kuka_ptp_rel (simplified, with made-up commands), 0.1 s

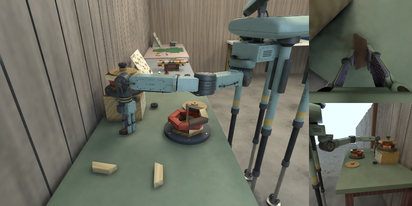R joints -33 98 93 59 82 91 118, 884 33 23, 0 0 -100, -58 82 0, 29. Torso joints 608. Base. Camera 965 868 531, -23 -88 -42, -96 27 -4

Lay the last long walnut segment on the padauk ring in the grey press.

PTP_REL {A1 0.06, A2 0.55, A3 -0.30, A4 -0.20, A5 -0.30, A6 0.55, A7 0.08}
GRIP(21.2)
